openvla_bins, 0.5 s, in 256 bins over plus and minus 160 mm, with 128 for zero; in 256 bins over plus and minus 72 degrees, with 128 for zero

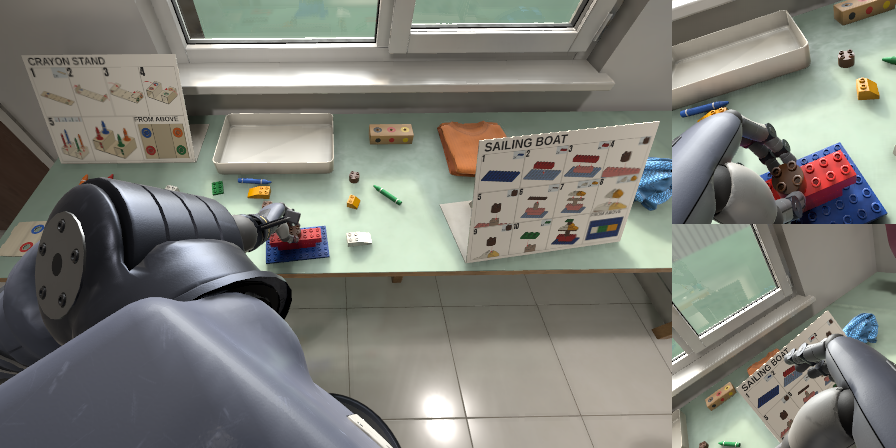R 369 -28 289, -53 -23 81, 77 -54 34, 96, tips 15 -12 123, 21 106 124, 4 106 125, -13 107 122, -28 104 102. L -103 21 775, 37 47 80, 11 83 -55, 24, tips 17 -30 123, 23 -69 125, 5 -68 124, -10 -43 56, -22 -42 51. Base. Head 49 54. Camera 1454, 0 -58 -81

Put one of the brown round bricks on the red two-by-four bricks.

128 128 128 128 128 128 255 128 128 128 128 128 128 128 128 128 128 128 128 128 128 128 130 123 124 128 128 128 75 127 152 137 129 113 132 128 114 133 128 128 128 128 128 128 128 128 128 128 128
